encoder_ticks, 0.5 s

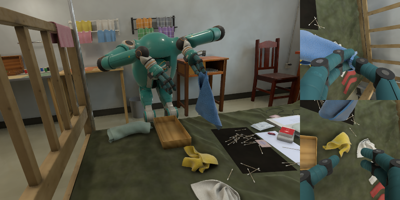R joints 92 57 -45 89 75 -63 44, 684 -103 368, 43 46 -77, 88 -5 47, 36, tips 0 -27 145, 12 26 146, -12 26 146. L joints 127 48 -88 99 43 -80 -103, 697 62 444, 81 11 -57, 58 -23 78, 0, tips 0 6 145, 12 -1 146, -12 -2 146. Torso joints 300. Base. Camera 1448 -365 597, -93 19 -32, 22 97 -6
3092,2693,1540,3064,2900,1331,2548,36,0,-27,145,12,26,146,-12,26,146,3493,2595,1050,3169,2532,1135,879,0,0,6,145,12,-1,146,-12,-2,146,300,0,0,2048

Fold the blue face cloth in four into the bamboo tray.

2987,2679,1566,3123,2737,1451,2799,37,0,-27,145,12,26,146,-12,27,146,3511,2564,1040,3111,2565,1086,906,0,0,-24,125,12,23,132,-12,21,132,301,0,0,2048
